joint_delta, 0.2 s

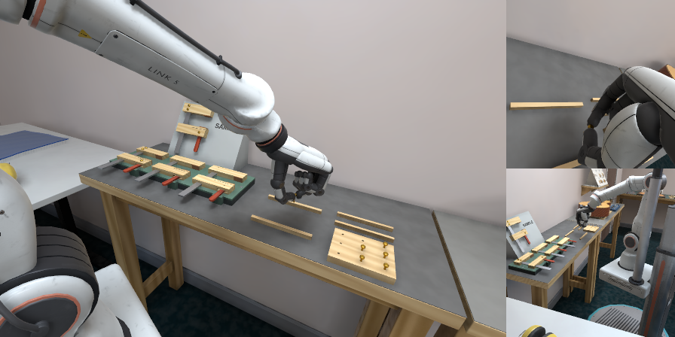R joints 3 -15 132 -35 28 31, 544 -47 71, 9 -4 -99, 94 -32 10, 0, tips 24 54 154, 26 80 156, 9 64 89, -14 61 79, -31 59 72. Torso joints 388. Base. Camera 95 -330 392, 65 63 -42, 72 -69 6

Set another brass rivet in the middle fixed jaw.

R412489509412552617500t501507497i501493496m500499501r500500500l501499500 B500500500
